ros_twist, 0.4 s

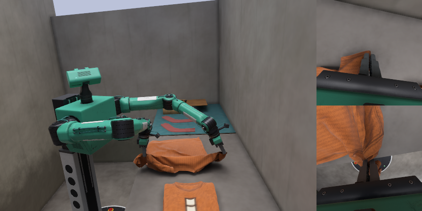R 373 94 132, -7 -3 -100, 32 -95 0, 4. L 846 259 134, 40 14 -90, 33 -94 0, 4. Base. Camera 1049 -1055 840, -41 87 -28, 91 41 -8

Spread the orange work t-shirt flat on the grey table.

right_twist: {linear: {x: 0.023, y: -0.065, z: 0.007}, angular: {x: 0.00, y: 0.00, z: 0.00}}
right_gripper: {position: 0.000}
left_twist: {linear: {x: 0.046, y: -0.059, z: 0.006}, angular: {x: 0.02, y: -0.09, z: 0.00}}
left_gripper: {position: 0.003}
cmd_vel: {linear: {x: 0.000, y: 0.000}, angular: {z: 0.000}}
